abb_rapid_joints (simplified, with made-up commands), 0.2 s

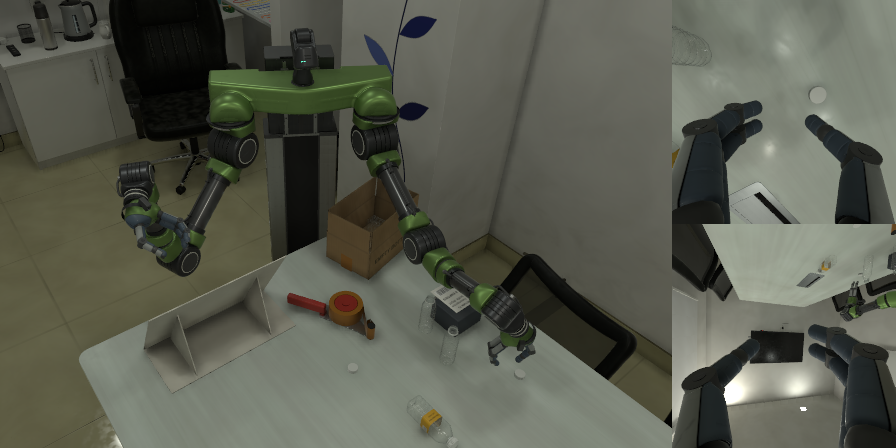R joints 42 42 131 44 -97 -116, 551 -361 1215, 66 64 -38, -73 67 -14, 54, tips 0 -36 146, 12 35 147, -12 35 146. L joints 19 55 50 -38 -90 -123, 700 507 852, -12 1 -99, 13 99 0, 47, tips 0 32 146, 12 -32 146, -12 -31 146. Torso joints 468. Base. Camera 1646 -131 2131, -77 12 -62, 13 99 2
T_ROB_R: MoveAbsJ [41.5,41.9,131.4,44.4,-96.7,-116.1], v10, fine, tool0;
T_ROB_R: g_MoveTo 54.0;
T_ROB_R: Set_thumb [0.0,-36.4,145.5];
T_ROB_R: Set_index [11.5,34.5,146.6];
T_ROB_R: Set_middle [-11.5,34.9,146.2];
T_ROB_L: MoveAbsJ [18.6,54.8,50.0,-37.9,-90.1,-123.5], v10, fine, tool0;
T_ROB_L: g_MoveTo 47.0;
T_ROB_L: Set_thumb [0.0,32.5,145.6];
T_ROB_L: Set_index [11.5,-31.8,146.4];
T_ROB_L: Set_middle [-11.5,-31.4,146.5];
Set_torso [468.0];
Set_base [0.0,0.0,0.0];

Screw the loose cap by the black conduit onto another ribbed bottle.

T_ROB_R: MoveAbsJ [41.5,41.9,131.3,44.4,-96.7,-116.1], v10, fine, tool0;
T_ROB_R: g_MoveTo 54.1;
T_ROB_R: Set_thumb [0.0,-36.6,145.6];
T_ROB_R: Set_index [11.5,34.4,146.6];
T_ROB_R: Set_middle [-11.5,35.2,146.2];
T_ROB_L: MoveAbsJ [23.9,53.9,52.1,-35.8,-87.0,-119.5], v300, fine, tool0;
T_ROB_L: g_MoveTo 47.1;
T_ROB_L: Set_thumb [0.0,31.6,145.2];
T_ROB_L: Set_index [11.5,-31.8,146.9];
T_ROB_L: Set_middle [-11.5,-31.3,146.4];
Set_base [0.1,-0.1,0.0];
